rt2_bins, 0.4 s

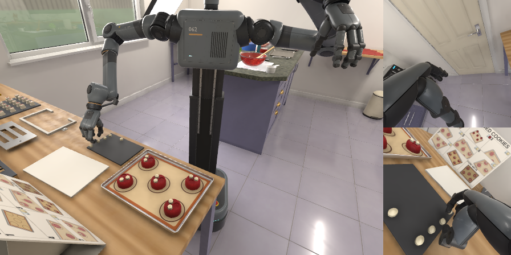R 384 -475 22, 0 1 -100, 100 -8 0, 15, tips 17 25 107, 26 68 109, 6 44 75, -13 40 66. L 440 358 445, 0 -2 -100, -97 -24 0, 96, tips 17 13 122, 29 -106 123, 6 -107 125, -18 -107 121. Base. Camera 1081 56 572, -84 -11 -53, -14 99 2

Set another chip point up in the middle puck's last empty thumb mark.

0 131 127 117 128 128 128 235 128 132 128 127 123 128 128 128 128 128 128 128 128 128 128 128 128 128 0 128 128 128 128 128 128 128 128 128 128 128 128 128 128 128
